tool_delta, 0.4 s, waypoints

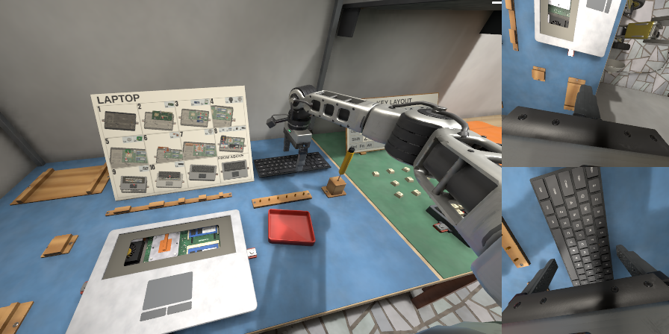R 147 380 523, 0 100 0, -20 0 98, 110. L -350 227 67, 0 100 0, 20 0 -98, 0. Base. Head -17 39. Camera 422, 0 63 78, 100 0 0

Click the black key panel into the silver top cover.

R499499516 L500500500 B500500500
